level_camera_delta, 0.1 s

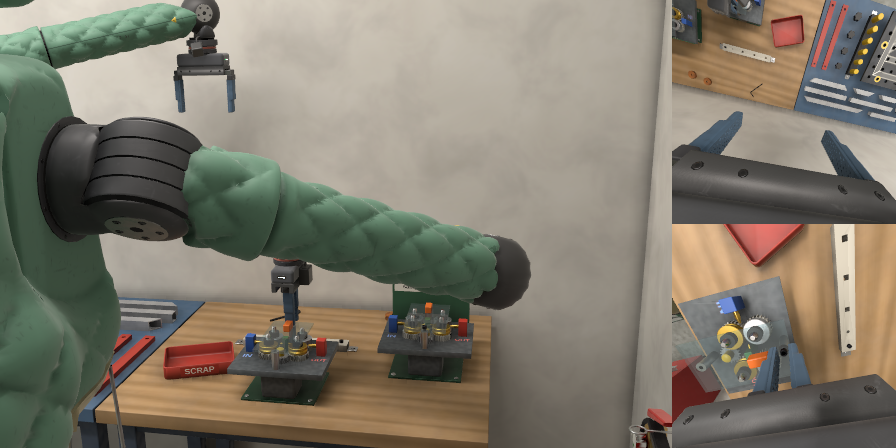R -108 590 1476, 0 100 0, 21 -1 98, 15. L -304 179 1759, 0 100 0, -98 0 19, 110. Base. Camera 718, -1 26 97, 100 3 0

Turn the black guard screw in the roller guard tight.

R501492500500500500500 L500500500500500500500
